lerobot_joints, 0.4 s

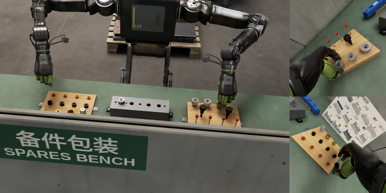R joints 64 87 -63 108 85 -55 6, 453 -408 892, 0 0 -100, 96 27 0, 12, tips 17 28 106, 18 66 108, 6 43 74, -10 40 66, -22 39 60. L joints 71 82 -75 117 62 -59 43, 459 363 868, 0 0 -100, -100 0 0, 35, tips 15 -21 124, 24 -70 125, 6 -72 125, -10 -40 66, -21 -39 59. Torso joints 332. Base. Camera 1545 74 1869, -73 -3 -68, -8 100 4
{"right_j1.pos": 63.8, "right_j2.pos": 86.8, "right_j3.pos": -62.9, "right_j4.pos": 107.8, "right_j5.pos": 85.1, "right_j6.pos": -54.7, "right_j7.pos": 6.2, "right_grip.pos": 12, "right_thumb_x.pos": 17.3, "right_thumb_y.pos": 28.0, "right_thumb_z.pos": 106.3, "right_index_x.pos": 17.5, "right_index_y.pos": 66.0, "right_index_z.pos": 107.8, "right_middle_x.pos": 6.2, "right_middle_y.pos": 43.3, "right_middle_z.pos": 74.3, "right_ring_x.pos": -9.7, "right_ring_y.pos": 40.2, "right_ring_z.pos": 66.4, "right_little_x.pos": -21.5, "right_little_y.pos": 39.1, "right_little_z.pos": 59.6, "left_j1.pos": 70.9, "left_j2.pos": 81.8, "left_j3.pos": -74.5, "left_j4.pos": 117.5, "left_j5.pos": 61.7, "left_j6.pos": -58.9, "left_j7.pos": 42.6, "left_grip.pos": 36, "left_thumb_x.pos": 14.8, "left_thumb_y.pos": -21.2, "left_thumb_z.pos": 124.4, "left_index_x.pos": 23.9, "left_index_y.pos": -70.3, "left_index_z.pos": 125.5, "left_middle_x.pos": 6.5, "left_middle_y.pos": -71.7, "left_middle_z.pos": 125.3, "left_ring_x.pos": -9.7, "left_ring_y.pos": -40.3, "left_ring_z.pos": 65.7, "left_little_x.pos": -21.3, "left_little_y.pos": -38.9, "left_little_z.pos": 59.2, "t1.pos": 331.8, "forward.pos": 0.0, "left.pos": 0.0, "turn_left.pos": 0.0}

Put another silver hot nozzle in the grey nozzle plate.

{"right_j1.pos": 63.8, "right_j2.pos": 86.8, "right_j3.pos": -62.9, "right_j4.pos": 107.8, "right_j5.pos": 85.1, "right_j6.pos": -54.7, "right_j7.pos": 6.2, "right_grip.pos": 12, "right_thumb_x.pos": 16.8, "right_thumb_y.pos": 28.1, "right_thumb_z.pos": 106.0, "right_index_x.pos": 17.1, "right_index_y.pos": 66.3, "right_index_z.pos": 108.1, "right_middle_x.pos": 6.1, "right_middle_y.pos": 43.8, "right_middle_z.pos": 74.2, "right_ring_x.pos": -9.7, "right_ring_y.pos": 40.3, "right_ring_z.pos": 66.5, "right_little_x.pos": -21.0, "right_little_y.pos": 39.1, "right_little_z.pos": 59.1, "left_j1.pos": 70.9, "left_j2.pos": 81.8, "left_j3.pos": -74.5, "left_j4.pos": 117.6, "left_j5.pos": 61.4, "left_j6.pos": -59.2, "left_j7.pos": 43.2, "left_grip.pos": 11, "left_thumb_x.pos": 14.8, "left_thumb_y.pos": -28.9, "left_thumb_z.pos": 124.5, "left_index_x.pos": 23.9, "left_index_y.pos": -63.9, "left_index_z.pos": 125.5, "left_middle_x.pos": 6.5, "left_middle_y.pos": -61.6, "left_middle_z.pos": 125.6, "left_ring_x.pos": -9.7, "left_ring_y.pos": -40.6, "left_ring_z.pos": 65.0, "left_little_x.pos": -20.7, "left_little_y.pos": -38.9, "left_little_z.pos": 58.4, "t1.pos": 331.8, "forward.pos": -0.2, "left.pos": -0.3, "turn_left.pos": 0.0}
